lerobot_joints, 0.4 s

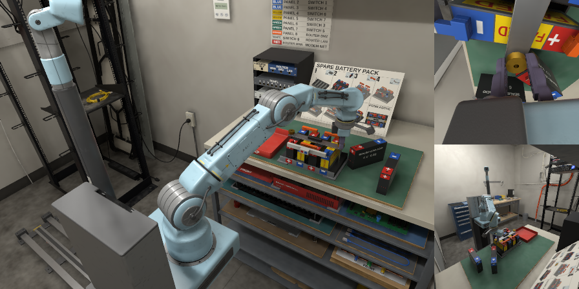R joints 19 58 -6 52 -19 84 -160, 693 -252 133, 0 0 -100, 93 36 0, 25. Torso joints 581. Base. Camera -374 -525 836, 64 54 -54, 60 -80 -9
{"j1.pos": 19.5, "j2.pos": 57.7, "j3.pos": -5.7, "j4.pos": 52.0, "j5.pos": -19.0, "j6.pos": 83.8, "j7.pos": -159.8, "grip.pos": 34, "t1.pos": 580.9, "forward.pos": 0.0, "left.pos": 0.0, "turn_left.pos": 0.0}

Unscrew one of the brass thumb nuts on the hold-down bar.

{"j1.pos": 19.6, "j2.pos": 58.1, "j3.pos": -6.2, "j4.pos": 51.0, "j5.pos": -18.9, "j6.pos": 84.6, "j7.pos": -168.2, "grip.pos": 0, "t1.pos": 580.8, "forward.pos": 0.0, "left.pos": 0.0, "turn_left.pos": 0.0}
